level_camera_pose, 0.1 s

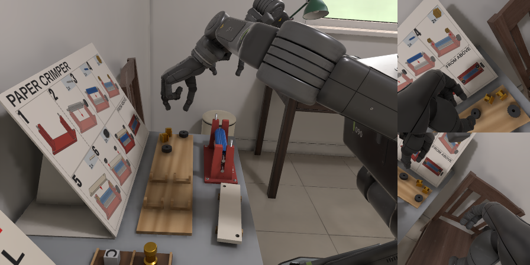R 103 241 924, 0 100 -1, -100 0 1, 58, tips 15 10 124, 23 83 125, 7 83 125, -10 40 66, -22 39 59. L -39 291 729, 0 100 0, 100 0 -1, 18, tips 15 -23 124, 15 -70 126, 6 -43 74, -10 -40 66, -22 -39 60. Base. Camera 423, 3 45 89, 100 -7 0
R526560481500600499400500501058t500500500i500500500m500500500r500500500l500500500 L490573432500600500600500499018t500500500i500500500m500500500r500500500l500500500 B500500500

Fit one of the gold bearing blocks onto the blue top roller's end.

R526559487500600500400500501058l500500499 L486579443500600500599500511018t500501501r500500499
